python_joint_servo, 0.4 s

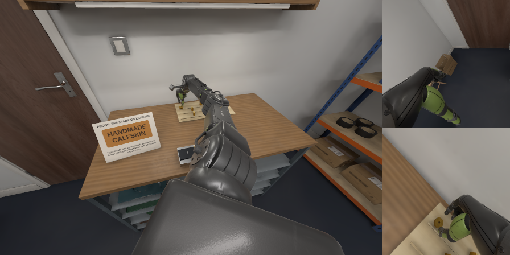R joints 33 74 -16 39 70 -54 -4, 391 -801 51, 0 0 -100, 75 -67 0, 21, tips 15 22 124, 15 72 126, 7 43 74, -10 40 66, -22 39 59. L joints 100 81 -49 121 94 -104 39, 349 350 345, 0 0 -100, -100 0 0, 96, tips 15 12 123, 21 -106 124, 4 -106 125, -13 -107 122, -28 -104 102. Torso joints 361. Base. Head -70 42. Camera 49 -80 536, 25 -69 -67, -94 -34 0
right.servo_j([0.580, 1.292, -0.281, 0.673, 1.224, -0.934, -0.066])
right.gripper.move(0.021)
right.move_thumb(0.015, 0.022, 0.124)
right.move_index(0.015, 0.072, 0.126)
right.move_middle(0.007, 0.043, 0.074)
right.move_ring(-0.010, 0.040, 0.066)
right.move_little(-0.022, 0.039, 0.059)
left.servo_j([1.740, 1.415, -0.861, 2.114, 1.635, -1.812, 0.682])
left.gripper.move(0.096)
left.move_thumb(0.015, 0.012, 0.123)
left.move_index(0.021, -0.106, 0.124)
left.move_middle(0.004, -0.106, 0.125)
left.move_ring(-0.013, -0.107, 0.122)
left.move_little(-0.028, -0.104, 0.102)
torso.move(0.361)
base.move(0.000, 0.000, 0.000)
head.move(-1.222, 0.738)

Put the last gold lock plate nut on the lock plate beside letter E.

right.servo_j([0.573, 1.256, -0.278, 0.628, 1.225, -0.893, -0.098])
right.gripper.move(0.022)
right.move_middle(0.007, 0.044, 0.074)
right.move_little(-0.021, 0.039, 0.059)
